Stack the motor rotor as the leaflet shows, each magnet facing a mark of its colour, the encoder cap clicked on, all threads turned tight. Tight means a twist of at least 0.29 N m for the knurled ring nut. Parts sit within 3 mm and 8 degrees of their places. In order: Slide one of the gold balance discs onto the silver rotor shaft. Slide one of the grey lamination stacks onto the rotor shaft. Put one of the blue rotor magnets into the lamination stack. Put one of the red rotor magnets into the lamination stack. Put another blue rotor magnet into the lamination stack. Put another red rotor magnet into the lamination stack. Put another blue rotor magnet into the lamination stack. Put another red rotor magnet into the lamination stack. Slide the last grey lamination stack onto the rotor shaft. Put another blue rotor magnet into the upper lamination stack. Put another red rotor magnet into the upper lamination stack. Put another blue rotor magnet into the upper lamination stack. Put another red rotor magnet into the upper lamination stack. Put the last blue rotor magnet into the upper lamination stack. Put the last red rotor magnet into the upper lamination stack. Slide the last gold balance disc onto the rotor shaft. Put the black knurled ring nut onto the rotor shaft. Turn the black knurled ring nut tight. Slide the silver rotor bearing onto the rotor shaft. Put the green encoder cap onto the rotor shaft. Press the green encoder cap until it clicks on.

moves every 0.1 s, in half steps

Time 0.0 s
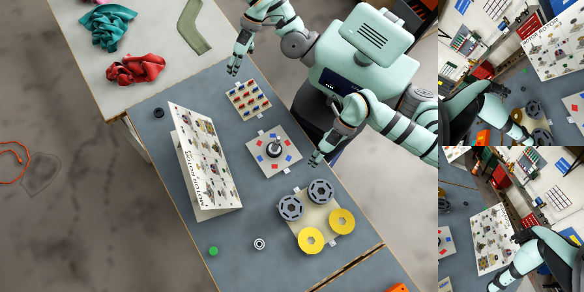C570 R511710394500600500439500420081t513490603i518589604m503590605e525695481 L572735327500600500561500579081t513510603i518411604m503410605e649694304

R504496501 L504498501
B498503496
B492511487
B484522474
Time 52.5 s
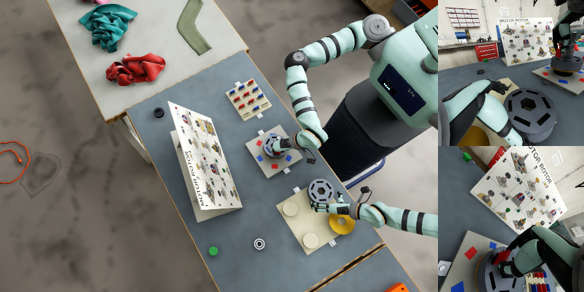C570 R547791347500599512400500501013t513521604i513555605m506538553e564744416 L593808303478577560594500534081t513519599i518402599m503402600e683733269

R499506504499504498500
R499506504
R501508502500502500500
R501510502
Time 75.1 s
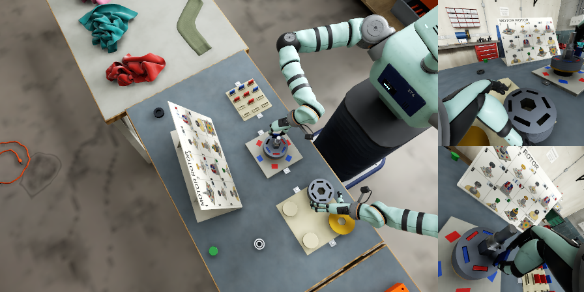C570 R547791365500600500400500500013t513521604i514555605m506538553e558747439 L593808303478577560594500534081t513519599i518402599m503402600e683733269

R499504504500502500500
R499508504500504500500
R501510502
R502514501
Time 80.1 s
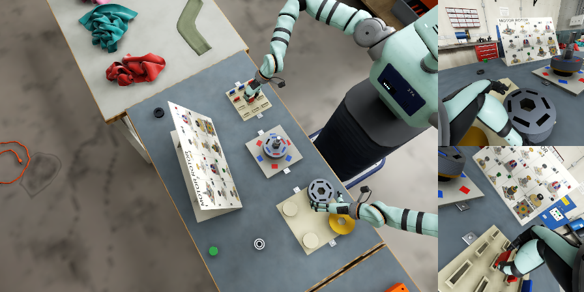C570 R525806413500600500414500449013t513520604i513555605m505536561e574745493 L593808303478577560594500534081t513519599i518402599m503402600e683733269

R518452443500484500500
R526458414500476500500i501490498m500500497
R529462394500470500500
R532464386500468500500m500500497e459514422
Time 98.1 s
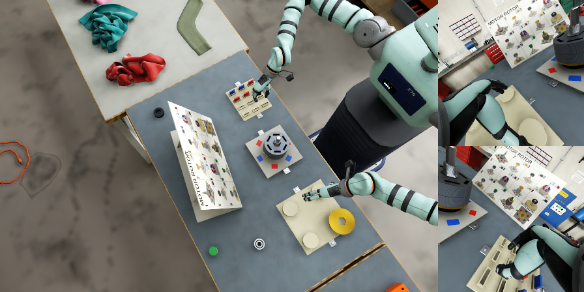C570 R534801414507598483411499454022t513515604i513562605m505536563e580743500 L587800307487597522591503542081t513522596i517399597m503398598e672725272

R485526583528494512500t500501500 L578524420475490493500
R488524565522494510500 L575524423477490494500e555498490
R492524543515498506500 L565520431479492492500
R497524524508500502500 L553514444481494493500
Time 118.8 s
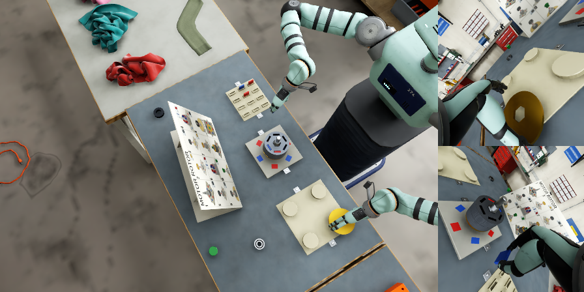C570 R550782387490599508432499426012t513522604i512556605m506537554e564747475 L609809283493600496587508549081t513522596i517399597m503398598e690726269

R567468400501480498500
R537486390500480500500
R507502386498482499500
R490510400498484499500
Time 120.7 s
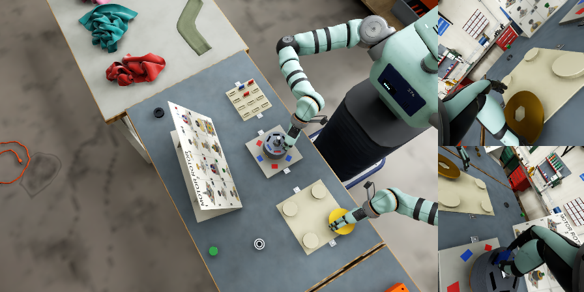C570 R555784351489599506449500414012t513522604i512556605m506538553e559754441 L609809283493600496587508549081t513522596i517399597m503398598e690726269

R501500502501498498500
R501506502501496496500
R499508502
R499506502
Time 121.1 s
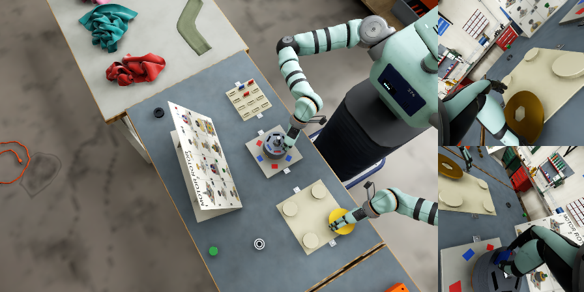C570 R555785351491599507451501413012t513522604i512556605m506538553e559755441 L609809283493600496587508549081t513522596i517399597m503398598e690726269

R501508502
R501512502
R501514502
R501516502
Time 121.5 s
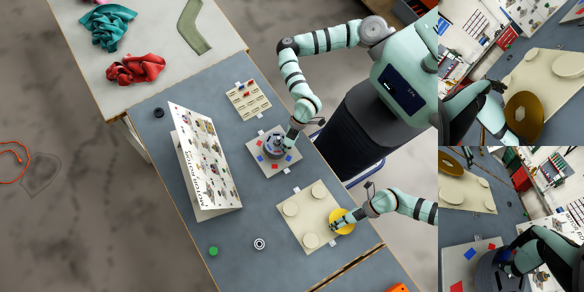C570 R555788351491599507451501413012t513522604i512556605m506538553e560757441 L609809283493600496587508549081t513522596i517399597m503398598e690726269

hold
R501500502
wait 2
Rt500506499i501494499
R501496502t500499500i500499500
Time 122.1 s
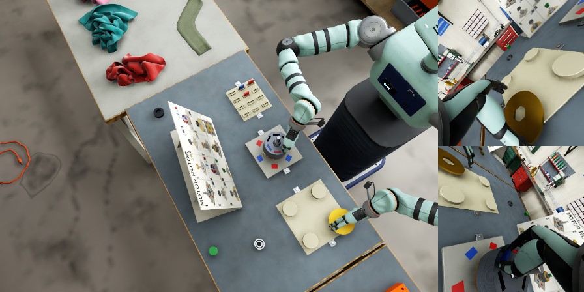C570 R555790351491599507451501413013t512522604i512556605m506538553e560758441 L609809283493600496587508549081t513522596i517399597m503398598e690726269

R501494502i500501500
Rt500499500i500502500
R501494502t500498500i500502500
R503490503t500497500i500503500
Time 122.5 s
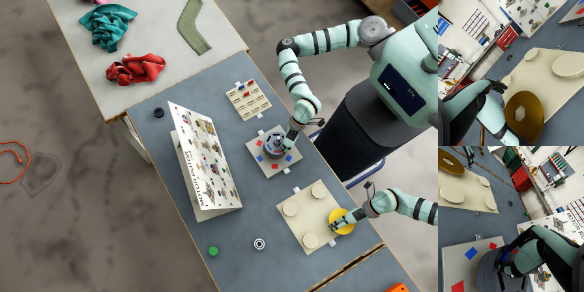C570 R555789351491599507451501413016t512520604i512558605m506538553e560757441 L609809283493600496587508549081t513522596i517399597m503398598e690726269

R509478507t500496500i500504500m500499502
R517468513500504500500m500499506
R530462533500510500500i500503500m500498506
R536464556500514500500m500499506
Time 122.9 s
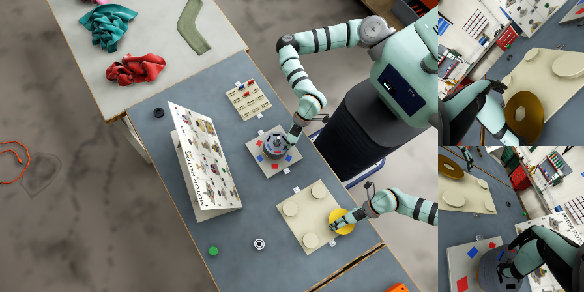C570 R559784354491599507447501415020t512516604i512562605m506536558e559753443 L609809283493600496587508549081t513522596i517399597m503398598e690726269

R506478583500516500500m499500504
R469490604500518500500
R452496611501520498500m500501502
R448500612502520499500
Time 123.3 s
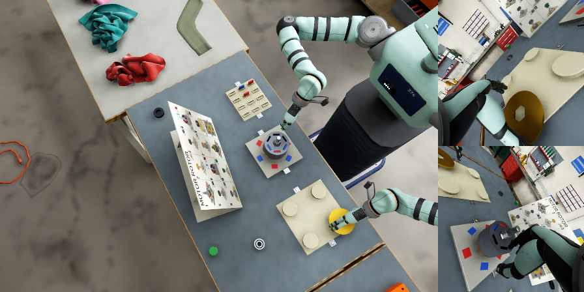C570 R555781375492599507437500423021t512516604i512563605m505536561e560748463 L609809283493600496587508549081t513522596i517399597m503398598e690726269

R447504610502518501500e533490605
R444510605500518500500
R443524600502520501500
R441538594501520502500
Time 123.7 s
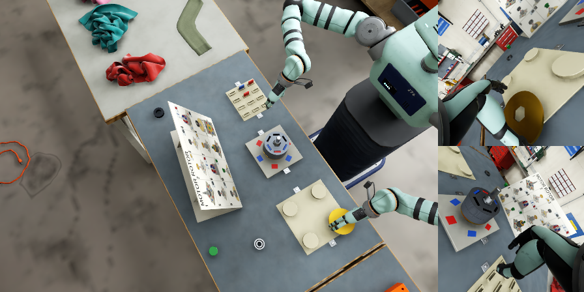C570 R542784398493599509426501433022t512516604i512563605m505537562e568745484 L609809283493600496587508549081t513522596i517399597m503398598e690726269

R437552584499518502500
R435560575500518500500
R440562568502518501500
R445562564501516502500
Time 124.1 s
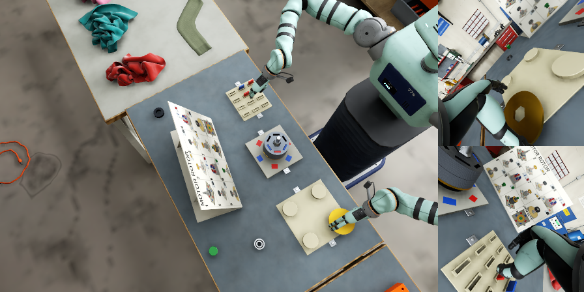C570 R528798415494599510418501443022t512516604i512563605m505537562e575746494 L609809283493600496587508549081t513522596i517399597m503398598e690726269

R456554552501514502500
R469544537501510502500
R482534520499506502500
R493526509
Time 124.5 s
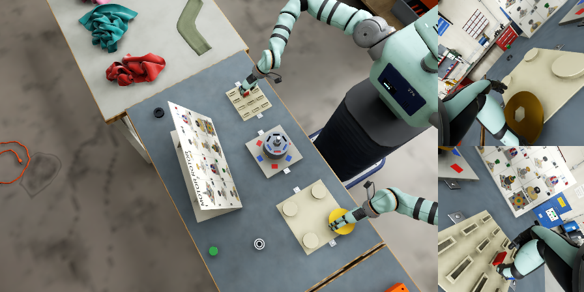C570 R520808424494599510413500450022t512516604i512563605m505537562e577750496 L609809283493600496587508549081t513522596i517399597m503398598e690726269

R499514502
hold
hold
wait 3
R502496499
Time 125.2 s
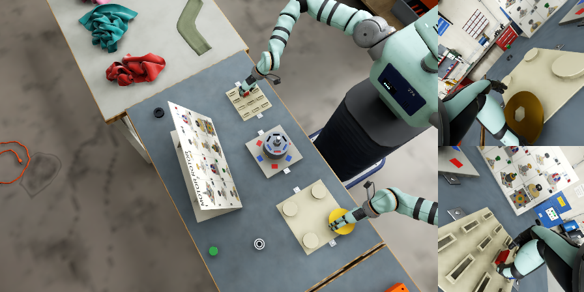C570 R520811424494599510413500450022t512516604i512563605m505537562e577751496 L609809283493600496587508549081t513522596i517399597m503398598e690726269

hold
hold
hold
Rt500505500i500495500
R502500501
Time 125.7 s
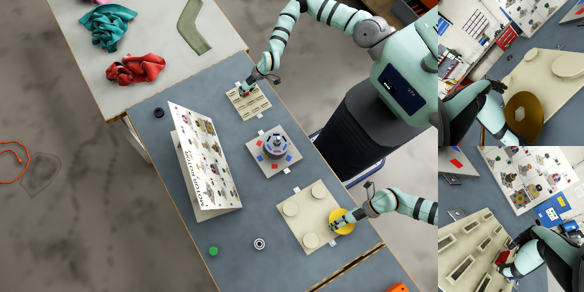C570 R520811424494599510413500450018t512518604i512561605m506537562e577751496 L609809283493600496587508549081t513522596i517399597m503398598e690726269

Ri500495500
Rt500504500i500495500
Rt500504500i500495500
R502494501t500499500i500497500
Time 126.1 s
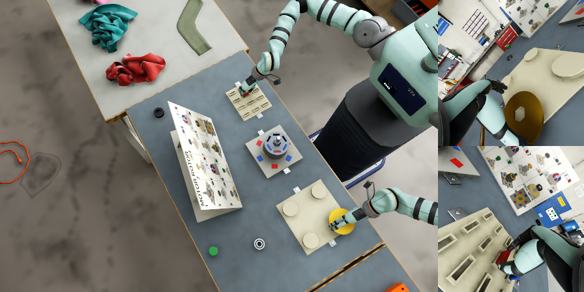C570 R520811424494599510413500450013t512521605i512557606m506537562e577751495 L609809283493600496587508549081t513522596i517399597m503398598e690726269

R504478501t501503499i501496499
R505462497500498500500t501508498i502492498m500500498
R514454481500486500500t501512497i502490497m500500497
R522452465500474500500
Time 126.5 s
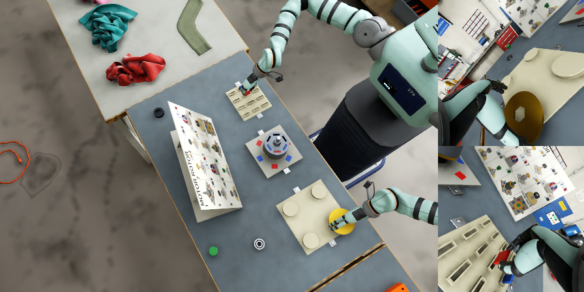C570 R522803421493599510417500444012t513522604i513556605m506537560e577748496 L609809283493600496587508549081t513522596i517399597m503398598e690726269

R531456446500462500500i501490497m500500497
R540462432500450500500
R547464422500442500500m500500497
R550462418501440498500
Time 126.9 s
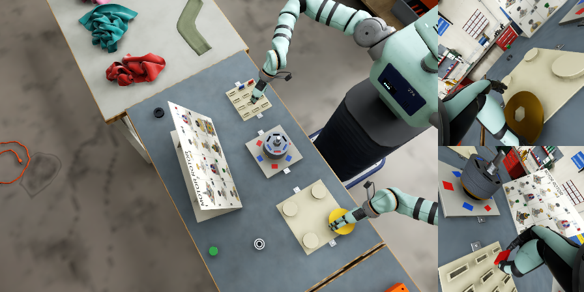C570 R530795405490599507445500417012t513522604i513555605m506537557e574747492 L609809283493600496587508549081t513522596i517399597m503398598e690726269

R550460416501440498500
R549458414498438499500m500500498
R549458414498438499500
R550460416498438499500
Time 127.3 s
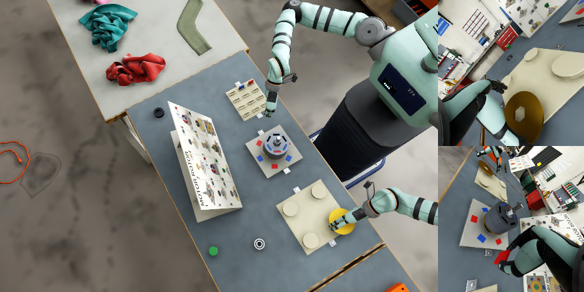C570 R541787386488599502489500401012t513522604i513555605m506537555e567750481 L609809283493600496587508549081t513522596i517399597m503398598e690726269

R550464418498440499500m500500498
R547468420500442500500
R543476427500448500500
R539486436498454499500
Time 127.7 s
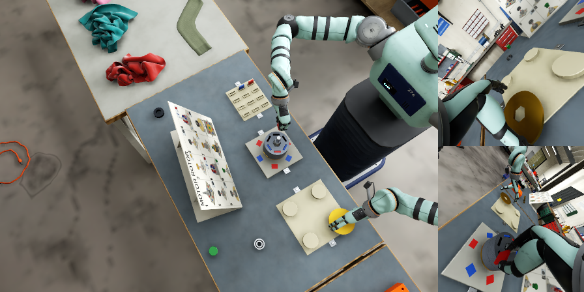C570 R551781369488599497531500405012t513522604i513555605m506537553e561752463 L609809283493600496587508549081t513522596i517399597m503398598e690726269

R531494448498462499500
R525498461500472500500
R517506476500482500500
R510514488498490499500
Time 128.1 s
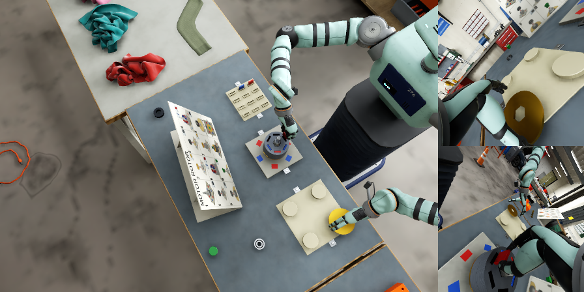C570 R555782360489599494549500413012t513522604i513555605m506537553e559754452 L609809283493600496587508549081t513522596i517399597m503398598e690726269

R503510497
R502502501
hold
hold
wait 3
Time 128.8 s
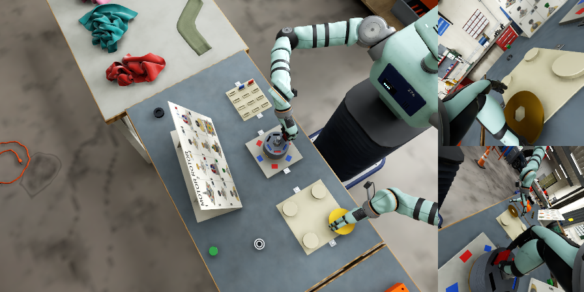C570 R556784360490599494549499413012t513522604i513555605m506537553e559755452 L609809283493600496587508549081t513522596i517399597m503398598e690726269

R501496504
hold
R501498502
hold
hold
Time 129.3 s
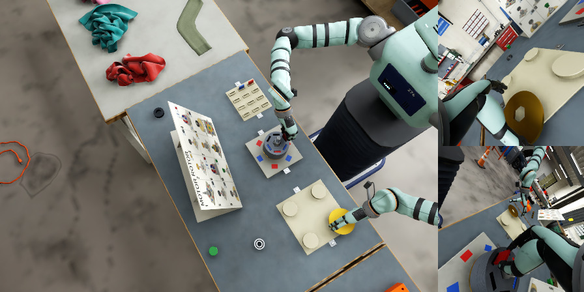C570 R555784360490599494549499413012t513522604i513555605m506537553e559755452 L609809283493600496587508549081t513522596i517399597m503398598e690726269

R502502501502502501500
R500508500502502499500
R500510500
R501512502
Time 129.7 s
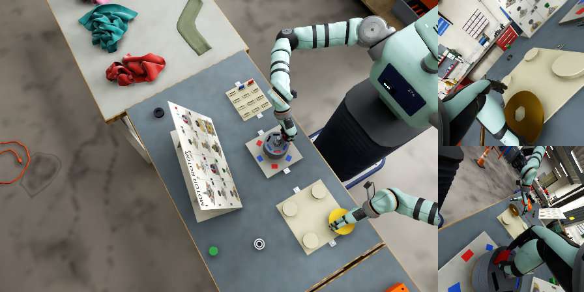C570 R555786360490599495549500413012t513522604i513555605m506537553e560756451 L609809283493600496587508549081t513522596i517399597m503398598e690726269

R501518502
R501520502t502511498m500501499
R501512502
hold
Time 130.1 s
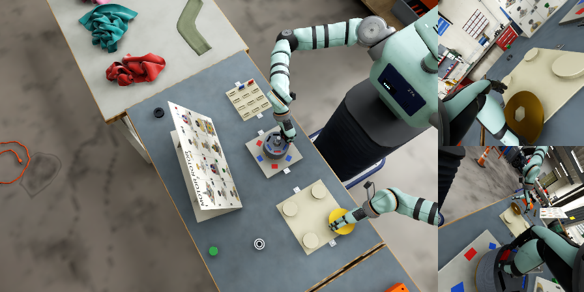C570 R555790360490599495549500413012t513522604i513556605m506538552e560758452 L609809283493600496587508549081t513522596i517399597m503398598e690726269

hold
Rt501508498i501493498
Rt500503499i500497499
R501494502t500499500i500501500
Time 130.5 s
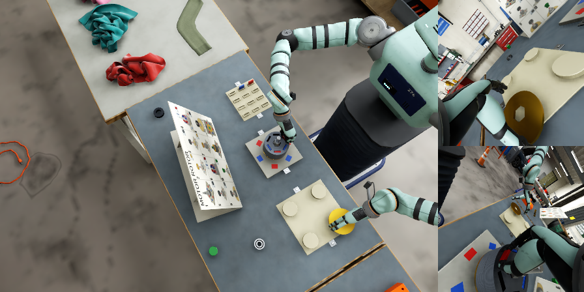C570 R555790360490599495549500413013t514521604i513556605m506538552e560758452 L609809283493600496587508549081t513522596i517399597m503398598e690726269

R501492502t500499500i500501500
Rt500498500i500502500
R501492502500502500500t500498500i500502500
R503484511500506500500t500495500i500504500m500499502
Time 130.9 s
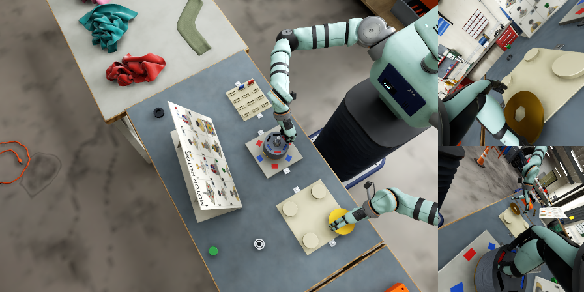C570 R555788360490599495548500412017t513519604i513559605m506538552e560758452 L609809283493600496587508549081t513522596i517399597m503398598e690726269

R502476523500510500500i500504500m500499505
R502482544498520499500m500500506
R503494565499532498500t499499500i500502500m500500505
R495500584499542496500m500500505
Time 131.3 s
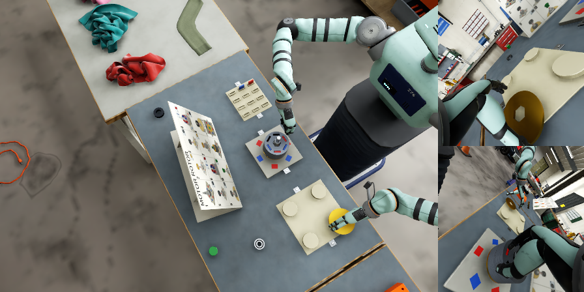C570 R555786371490599496530499405022t513515604i513563605m506537559e561755463 L609809283493600496587508549081t513522596i517399597m503398598e690726269

R484506595499550496500
R464518598499556496500
R447526595499558496500m500500501
R435530592499558496500
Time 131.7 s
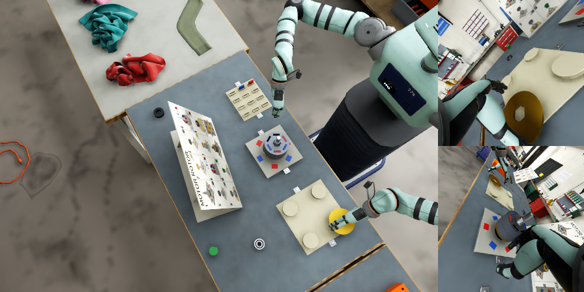C570 R546791393493600498487497401022t512515605i513563605m506537562e569750485 L609809283493600496587508549081t513522596i517399597m503398598e690726269

R431532591499558496500
R431532591499560496500
R433532591499560496500
R434530590501558496500
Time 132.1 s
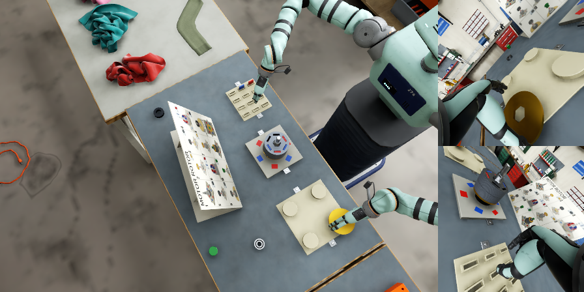C570 R530799413497600500444498417022t512515605i513563605m506537562e577745496 L609809283493600496587508549081t513522596i517399597m503398598e690726269

R437528584501554496500
R444526574501548498500
R451524565501544498500
R460520553501536498500
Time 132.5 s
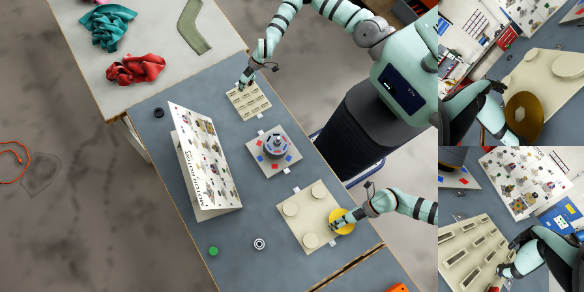C570 R518805429500600500419500442022t512515605i513563605m506537562e580744500 L609809283493600496587508549081t513522596i517399597m503398598e690726269

R470518540500526500500
R483522524500516500500
R495524511500508500500
R501514502
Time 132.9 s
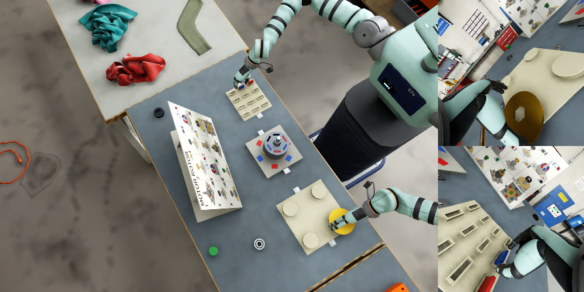C570 R515810433500600500413500451022t512515605i513563605m506537562e581746500 L609809283493600496587508549081t513522596i517399597m503398598e690726269

R502502501
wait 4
R502496499
R503496497
hold
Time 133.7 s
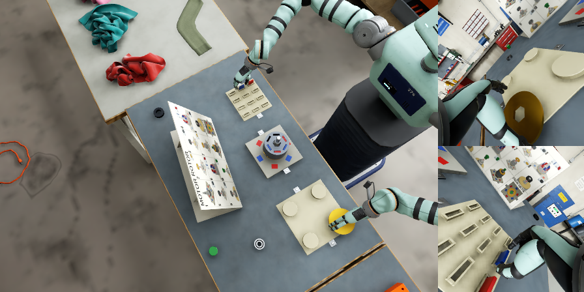C570 R515810433500600500413500450022t512515605i513563605m506537562e580747500 L609809283493600496587508549081t513522596i517399597m503398598e690726269

hold
hold
R502500501t500505500i500496500
R502502501
R502502501t500505500i500496500
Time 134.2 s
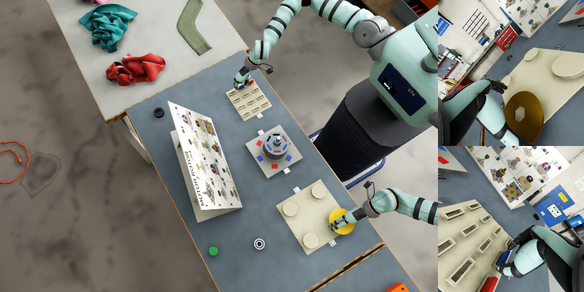C570 R515811433500600500413500450017t513519605i513560605m506537562e580747500 L609809283493600496587508549081t513522596i517399597m503398598e690726269

Rt500504500i500496500
Rt500504500i500496500
R502492501t500499500i500496500
R502480501t500502500i500499500
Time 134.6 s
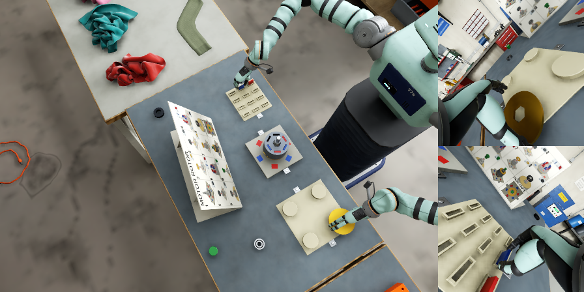C570 R515811433500600500413500450014t513521605i513557605m506537562e580747500 L609809283493600496587508549081t513522596i517399597m503398598e690726269

R504466495t501506499i501495499
R512456478500506500500t501511497i501492497m500500497
R525450455500510500500t501512497i501490497
R536454429500514500500i501489497
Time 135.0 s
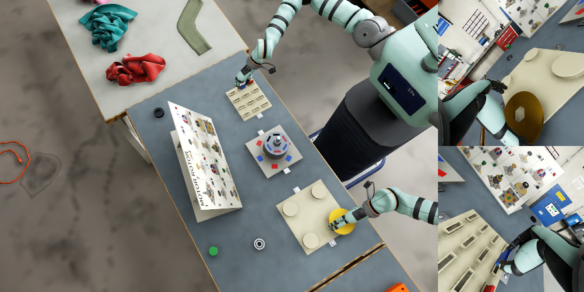C570 R517802428500600500411500454012t513523604i513556605m506537560e579744499 L609809283493600496587508549081t513522596i517399597m503398598e690726269

R546462409500520500500m500500497
R548464401500522500500
R549464399500522500500m500500497
R551464400500522500500
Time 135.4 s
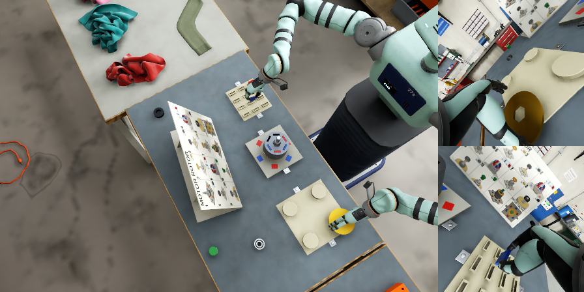C570 R527795407500600500405500469012t513522604i512556605m506537557e570750486 L609809283493600496587508549081t513522596i517399597m503398598e690726269

R551464400500522500500m500500498
R550464402500522500500
R550464402500522500500m500500498
R549466406500522500500
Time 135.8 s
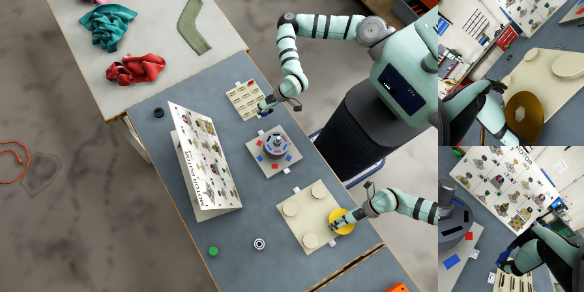C570 R538788384500600500401500485012t513522604i512556605m506537554e561751463 L609809283493600496587508549081t513522596i517399597m503398598e690726269

R545468413500520500500
R537470425500516500500t500511497m500501499
R531478442500514500500
R520494464498510499500
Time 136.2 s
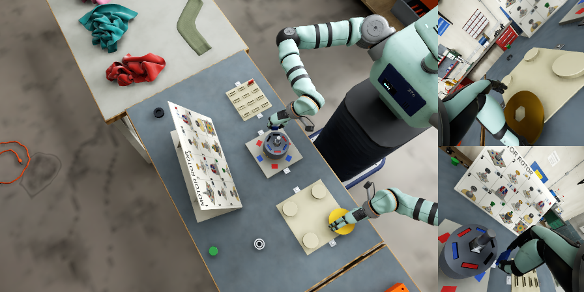C570 R546782367500600501400500498012t512523604i512556605m506538553e558744441 L609809282493600496587508549081t513522596i517399597m503398598e690726269

R511506482
R505506495
hold
R501498504499502502500
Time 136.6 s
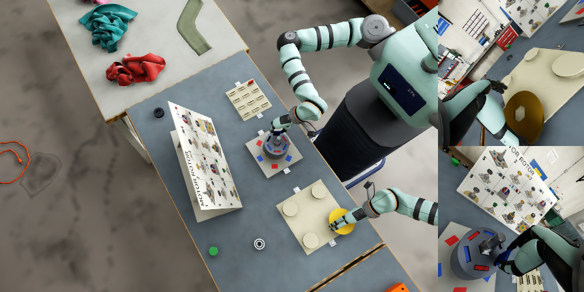C570 R548784364500600500400500500012t512523604i512556605m506538553e558745438 L609809283493600496587508549081t513522596i517399597m503398598e690726269

hold
R501496502500500500500
hold
R501498502
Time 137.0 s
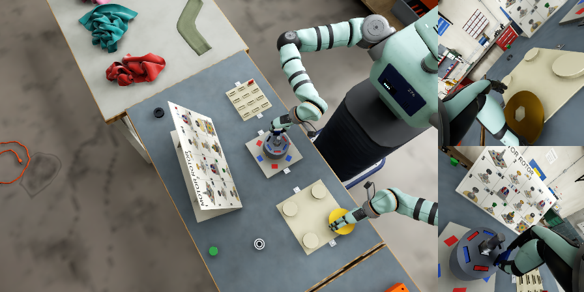C570 R548784364500600500400500500012t512523604i512556605m506538553e558744438 L609809283493600496587508549081t513522596i517399597m503398598e690726269

R501502502498500501500
R501504502496498501500
R501504502496498501500
R501506502
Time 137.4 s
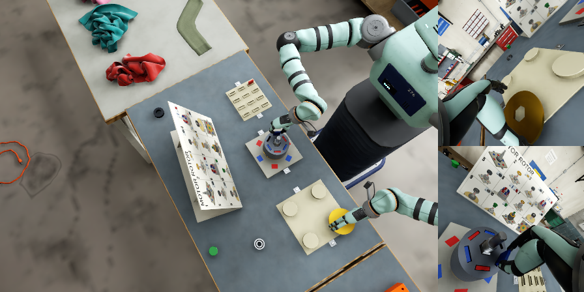C570 R548785364499600498400499500012t512523604i512556605m506538553e558746439 L609809283493600496587508549081t513522596i517399597m503398598e690726269

R501510502
R501512502e502522499
R501516502
R501516502
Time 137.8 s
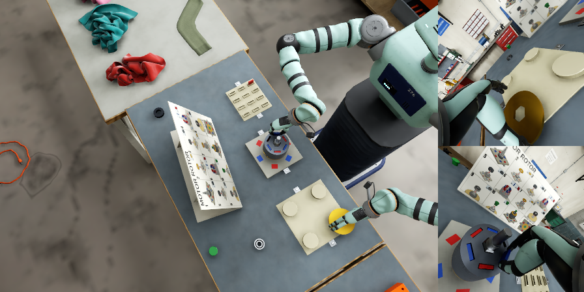C570 R548789364499600498400499500012t512523604i512556605m506538553e559750439 L609809283493600496587508549081t513522596i517399597m503398598e690726269

R501508502
hold
R501498502
hold
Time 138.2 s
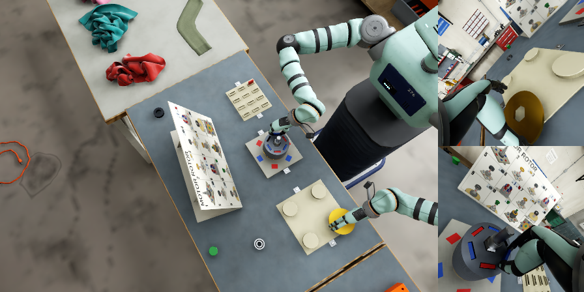C570 R548790364499600498400499500012t512523604i512556605m506538553e559751440 L609809283493600496587508549081t513522596i517399597m503398598e690726269

hold
hold
R501498504
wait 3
R501496502t500505499i501495499
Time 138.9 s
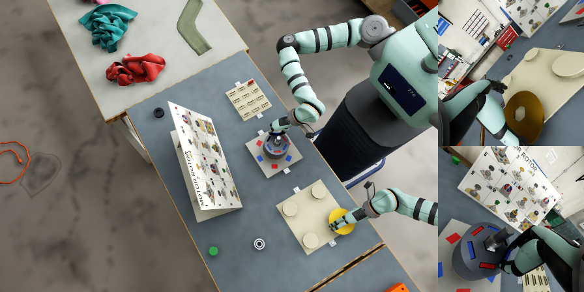C570 R548790365499600498400499500012t512523604i512556605m506538553e559751440 L609809283493600496587508549081t513522596i517399597m503398598e690726269

Rt499500500i500499500
R501494502t500499500i500501500
Rt500499500i500502500
R501494502t500498500i500502500
